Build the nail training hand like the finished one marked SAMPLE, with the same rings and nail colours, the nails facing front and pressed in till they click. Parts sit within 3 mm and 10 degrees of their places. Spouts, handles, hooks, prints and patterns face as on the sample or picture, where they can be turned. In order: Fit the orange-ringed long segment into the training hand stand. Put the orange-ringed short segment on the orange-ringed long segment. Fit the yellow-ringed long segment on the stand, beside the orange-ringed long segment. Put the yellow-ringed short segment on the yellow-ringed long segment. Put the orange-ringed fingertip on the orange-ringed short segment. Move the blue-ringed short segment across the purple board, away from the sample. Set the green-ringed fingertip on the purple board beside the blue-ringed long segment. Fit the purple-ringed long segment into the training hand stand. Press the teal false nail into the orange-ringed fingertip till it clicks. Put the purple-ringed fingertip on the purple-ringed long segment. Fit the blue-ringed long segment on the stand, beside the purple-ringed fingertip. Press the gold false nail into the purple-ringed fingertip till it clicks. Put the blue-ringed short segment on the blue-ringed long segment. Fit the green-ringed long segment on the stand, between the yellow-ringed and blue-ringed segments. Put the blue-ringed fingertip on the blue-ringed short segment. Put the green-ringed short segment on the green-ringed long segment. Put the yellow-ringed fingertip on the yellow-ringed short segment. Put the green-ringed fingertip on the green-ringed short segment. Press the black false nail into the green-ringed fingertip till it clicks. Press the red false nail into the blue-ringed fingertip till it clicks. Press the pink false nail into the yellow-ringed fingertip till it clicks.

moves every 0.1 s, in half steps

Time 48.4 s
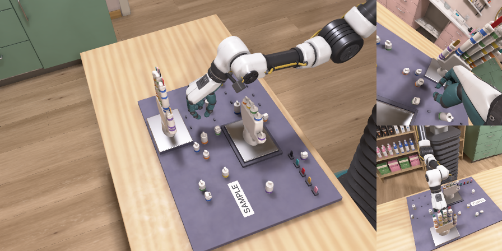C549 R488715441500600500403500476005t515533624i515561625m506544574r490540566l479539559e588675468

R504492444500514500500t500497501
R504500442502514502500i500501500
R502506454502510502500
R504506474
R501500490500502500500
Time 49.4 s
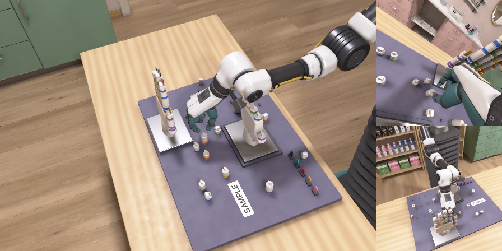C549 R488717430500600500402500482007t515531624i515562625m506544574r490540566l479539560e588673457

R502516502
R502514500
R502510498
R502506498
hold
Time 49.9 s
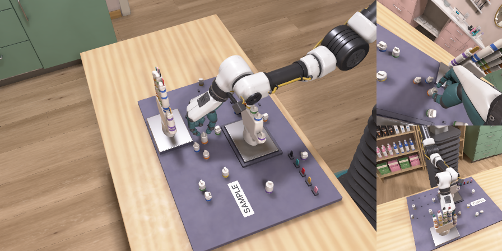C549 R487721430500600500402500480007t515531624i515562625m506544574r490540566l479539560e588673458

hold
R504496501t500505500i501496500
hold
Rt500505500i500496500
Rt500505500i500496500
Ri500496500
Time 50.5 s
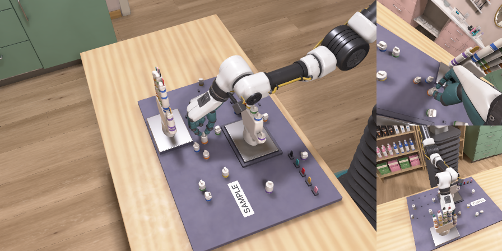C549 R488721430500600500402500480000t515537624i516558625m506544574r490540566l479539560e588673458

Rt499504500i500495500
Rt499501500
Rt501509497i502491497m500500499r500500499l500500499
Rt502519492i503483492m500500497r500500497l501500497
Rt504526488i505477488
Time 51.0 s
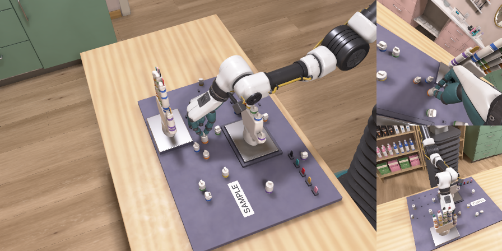C549 R488721430500600500402500480000t515539624i516555626m506544573r490540565l479539558e588673458

R502492498m500500497r500500497l501501497
R502470498t503525489i505475488m500500497r500500497l501500497
R504442499m500500497r500500497l500500498
R512412502499500504500m500500497r500500497l500500498
R523396505497500506500
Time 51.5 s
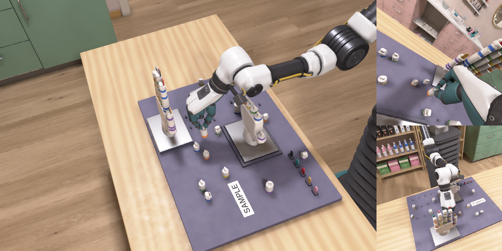C549 R488711430499600500402499480000t514540624i516555625m506544568r490540560l479540554e588673458

R541392510497500506500m500500497r500501497l500501498
R559396512497502506500
R578412517499502506500m500500497l500501498
R590426519499502506500m500500497r499501498
R596440521497502504500
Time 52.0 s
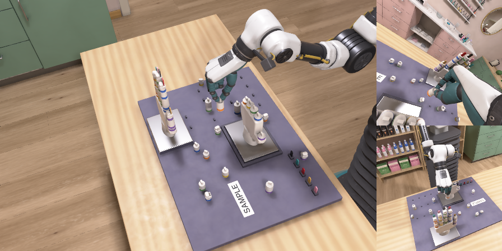C549 R504687434493600498402492481000t514540624i516555625m507544564r490541557l478541552e596680462

R592454521497502504500
R574474516m500501499r500502499l500501499
R551490509
R526498504
R510500499
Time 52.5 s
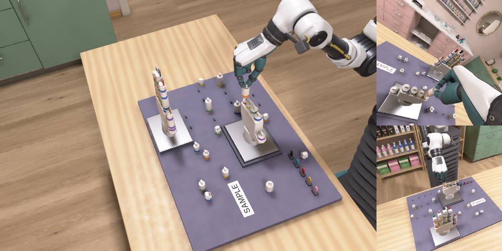C549 R520681438491600497402490482000t514540624i516555625m507545563r490543556l478542551e606686463

hold
hold
hold
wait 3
R503496496
hold
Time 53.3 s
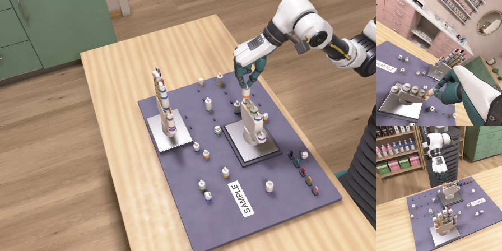C549 R520681438491600497402491482000t514540624i516555625m507545563r490543556l478542551e606686463

hold
hold
hold
R504498499503504496500
R504500499
R504502499
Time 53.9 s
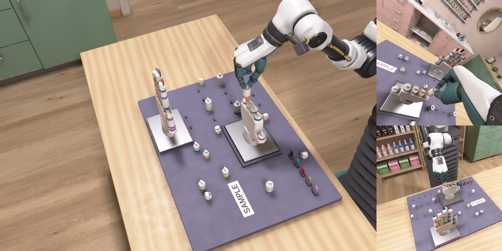C549 R520682437493600498402492484000t514540624i516555625m507545563r490543556l478542551e605685461

R504504499
R502506498
R502508498
R504508501500498500500
R504508499500496500500
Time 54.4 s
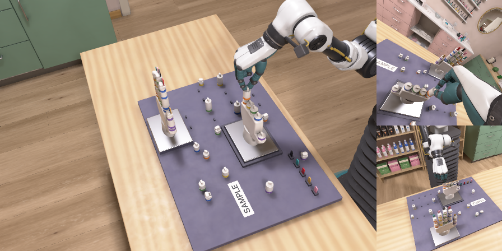C549 R520683437492600498402492483000t514540624i516554625m507545563r490543556l478542551e606686462

R502512498500496498500
R502514500500496498500
R502516500
R504520499
R504524499
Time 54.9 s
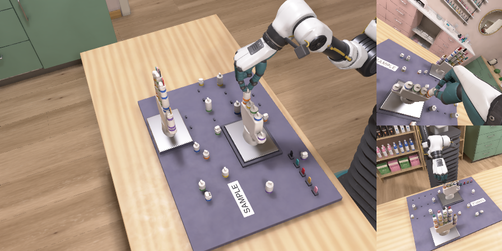C549 R520685437492600497402492481000t514540624i516554625m507545563r490543556l478542551e607686464

R504526499
R504526499
R504528499
R505534497
R505538497
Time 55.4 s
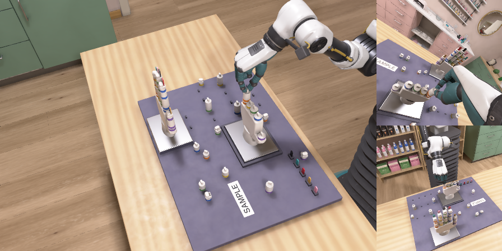C549 R520685438490599497402490481000t513540624i516554625m507545563r490543556l478542551e608687464

R505544497
R496500497500500498500
hold
hold
hold
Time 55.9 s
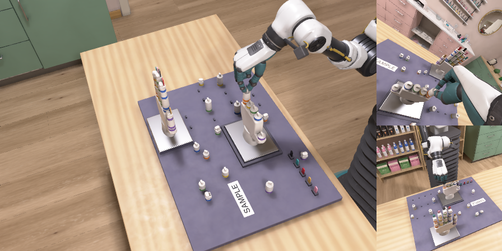C549 R520685438491600497402491481000t513539624i516553625m507545563r490543556l478542551e607687464

hold
hold
R500498498
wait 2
Ri504478489
Rt503518494i503485494
Rt500504499i500496499
Rt500498500i499501500
Rt499496500i498503500
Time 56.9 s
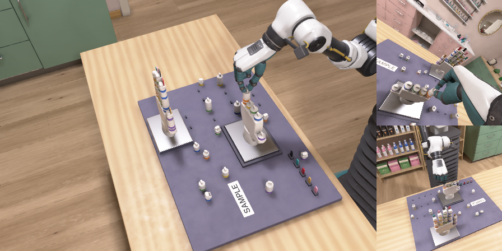C549 R520685438491600497402491481000t514538625i516555626m507545563r490543556l478542551e607687464

Rt500493500i499506500m500500501r500500501l500500501
R502498498t501492500i499508500m500499505r500498504l500498504
Rt501492500i499506500m500499504r500499503l500499503
Rt502494500m500499507r500498506l500499504
Rt501498500m500501504r500500504
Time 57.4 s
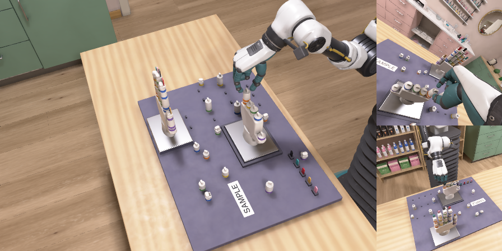C549 R519685437491600497402491481010t515528624i515563625m507544569r490541561l478540555e607687464

Rt500501500m499501504r500500504l501498504
R502490498t500502500m499500502r500500502
R502470498t500502500m500500502r500500502l501499503
R497454494500498502500m500500502r500500502
R484460486500492500500t500501500m500500502r500500502
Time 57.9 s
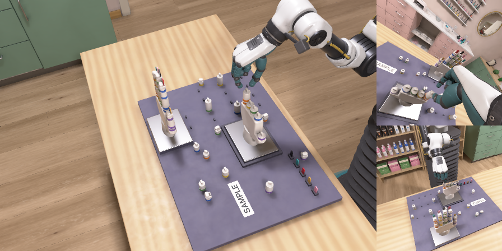C549 R519680437491599496403490480008t515530624i515563625m506544573r490541565l479539559e605685463

R471482476500486498500r500499501
R458514468502476498500m500499501
R450540465502468498500
R451556463500464498500
R451562463500462498500
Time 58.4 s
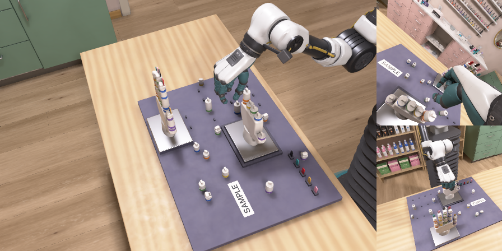C549 R507688428495600496410493456007t515531624i515563625m506543574r490540566l479539559e597681463

R453566463502460498500
R453568463502460500500
R454570465500460500500
R456568468500460498500
R460564470502464500500
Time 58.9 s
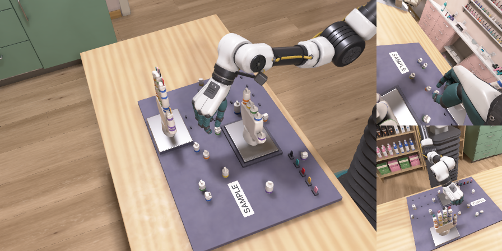C549 R494706420499600497431497427007t515531624i515563625m506543574r490540566l479539559e587673462

R465560473502468500500
R473558476502474500500
R478554481500484502500
R488538488500492502500
hold
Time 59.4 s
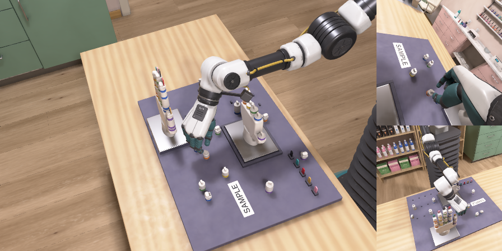C549 R488720415499600498444498417007t515531624i515563625m506543574r490540566l479539559e577661456

R502498498
hold
R504496499
R504496499
R506502497502498500500
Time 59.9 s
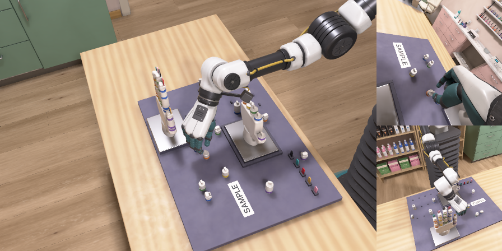C549 R488720415499600498444497417007t515531624i515563625m506543574r490540566l479539559e577660456

R508506497504498499500
R506508497
R504508501
R504508501
R502508500
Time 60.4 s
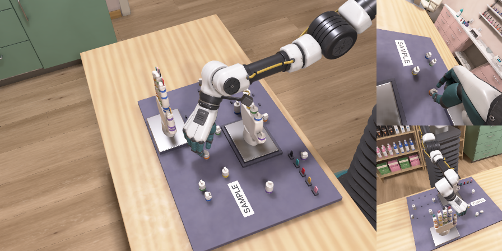C549 R489723415500600499445499417007t515531624i515563625m506543574r490540566l479539559e576659454

R502504500
R504500501
hold
hold
R502496498
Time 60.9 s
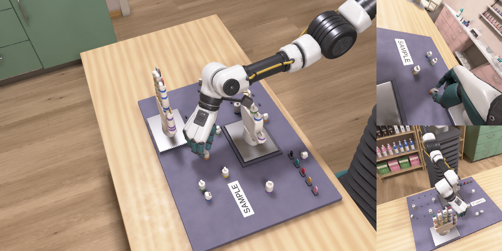C549 R489724415500600499445499417007t515531624i515563625m506543574r490540566l479539559e576659454

Rt500505500i501495500
hold
Rt500505500i501495500
Rt500504500i501495500
Rt500504500i500495500
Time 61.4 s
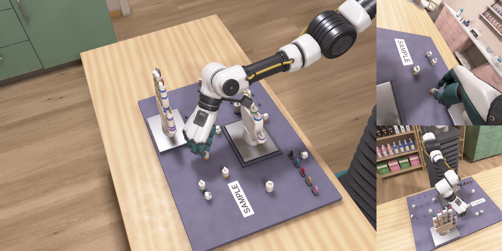C549 R488724415500600499445499417000t515537624i517556626m506543574r490540566l479539559e576658454

Rt500504500i500495500
Rt500502499i500497499
Rt501511496i502488495m500500498r500500499l500500499
Rt502520491i504480490m500500497r500500497l501500497
Rt503525489i505476488m500500497
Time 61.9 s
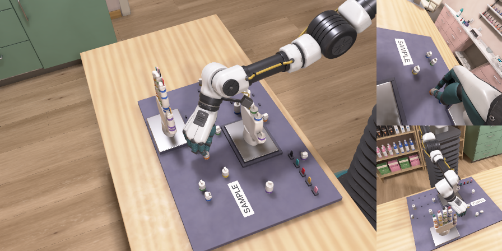C549 R488724415500600499445499417000t515539624i516553625m506543572r490540564l479539557e576658454

R504488501m500500497r500500497l501501497
R504466501m500500497r500500497l501500497
R506442501500504502500m500500497l500500498
R509422505498514502500m500500497r500500497l500500498
R517414508498522502500
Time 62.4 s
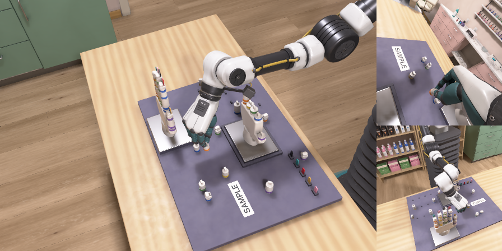C549 R489712416499600498440498420000t515539624i516553625m506544567r490540560l479539554e579664456

R524408515498530502500m500500497r500501497l500501498
R532412519496536501500
R539416526496538501500m500500497
R546424533496538501500m500501498r500501499l500501499
R553430538498538502500
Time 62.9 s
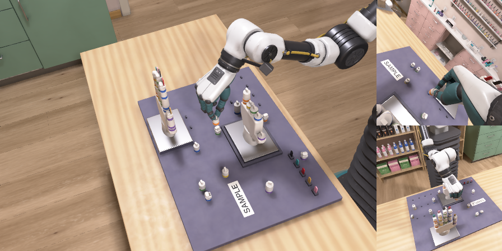C549 R498691422495600496417494444000t515539624i516553625m506544564r490541557l479541552e588674460

R557436540498538502500
R561440541497536504500m500501499r499501499l500501499
R565444543497536504500
R563450543500534502500
R559458540500528502500
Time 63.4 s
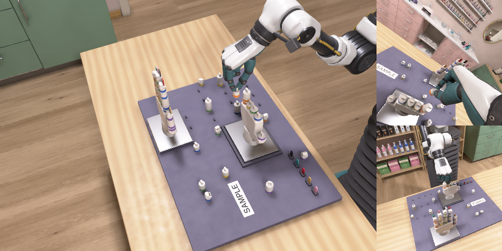C549 R514677434491599495404490473000t515539624i516553625m506546563r490542556l478542551e598682462

R548476531500518500500
R533494521
R517500510
R506498503502500500500
hold
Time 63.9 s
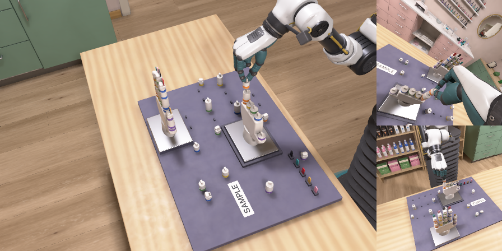C549 R519676438490599496403490479000t515539624i516553625m506546563r490542556l478542551e602684464

hold
hold
R502498498500498498500
R505498497503494494500
R505500497505492495500
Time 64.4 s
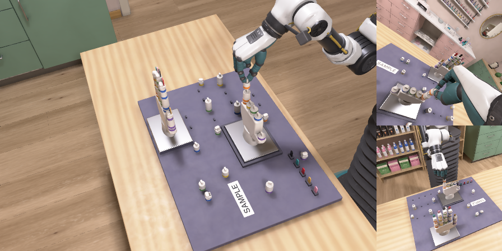C549 R519676437493600497403492476000t515539624i516553625m506546563r490542556l478542551e601684463

R503502496
R502504498
R502506498
R504506499500502500500
R504506499500504500500
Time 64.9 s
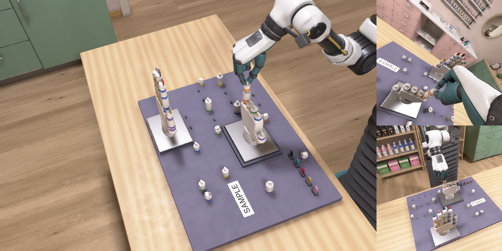C549 R520678437493600498403493475000t515539624i516553625m506546563r490542556l478542551e602684463

R504508499500506500500
R504510499500506500500
R502512498
R502514498500502498500
R502518498
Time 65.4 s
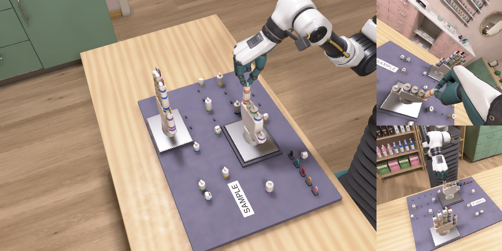C549 R520679437493600498403493479000t514540623i516553625m506546563r490542556l478542551e603684463

R502520498
R502522498
R504522499
R504526499
R503530496
